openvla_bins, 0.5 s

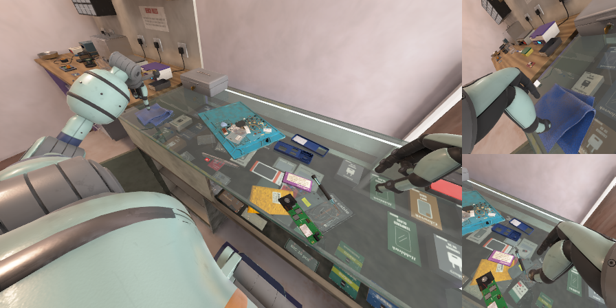R 283 42 285, -27 56 79, 54 -59 60, 20, tips 15 22 125, 15 72 126, 6 43 74, -10 41 66. L -376 -226 682, -7 62 78, 50 70 -51, 31, tips 15 -15 124, 15 -79 125, 7 -43 74, -10 -40 66. Camera 413, -1 -69 -72

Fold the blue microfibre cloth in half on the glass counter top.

55 102 172 144 108 139 53 128 128 128 128 128 128 128 128 128 128 128 128 124 140 145 111 105 80 84 128 128 128 128 128 128 128 128 128 128 128 128
